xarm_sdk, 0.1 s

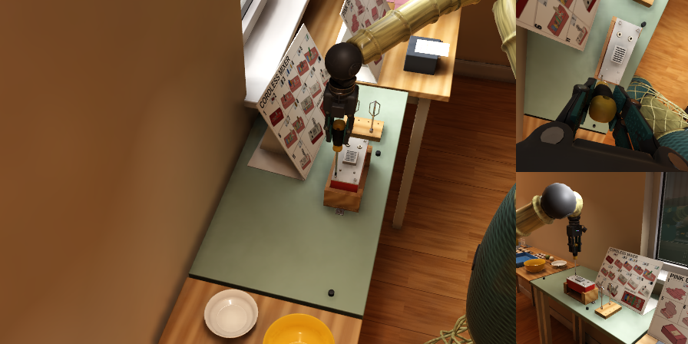R 609 -219 282, -1 0 -100, -98 -17 1, 31. Base. Camera 286 888 1393, 31 -60 -74, -91 -42 -4
arm.set_servo_cartesian([608.5, -218.5, 282.3, 179.2, -0.1, -80.0])
arm.set_gripper_position(235)
base.move(0.0, 0.0, 0.0)

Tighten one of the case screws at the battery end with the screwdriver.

arm.set_servo_cartesian([608.5, -218.0, 285.0, 179.8, 0.3, -59.0])
arm.set_gripper_position(163)
base.move(0.1, 0.0, 0.0)
